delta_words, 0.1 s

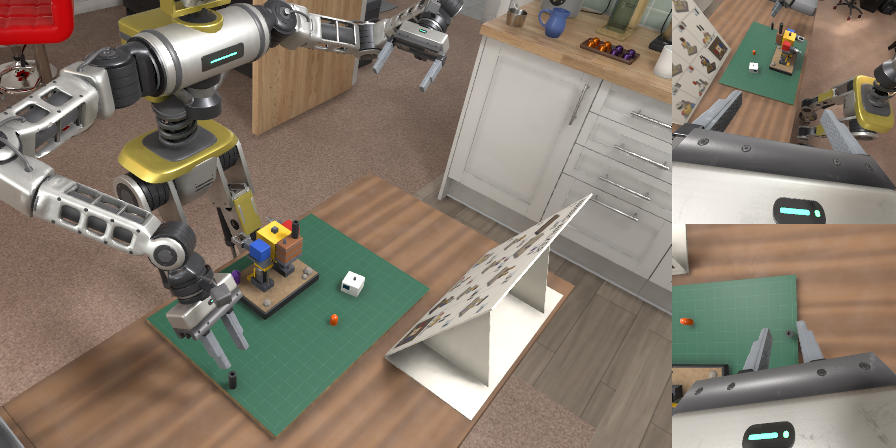R -95 761 559, 45 85 -26, -51 0 -86, 36. L 197 524 1150, -46 59 -66, -82 0 57, 110. Base. Camera 1666, 6 64 76, 99 -10 0

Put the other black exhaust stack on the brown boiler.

R left 1 down 16 near 2 tipaway 0 L right 0 B500500500
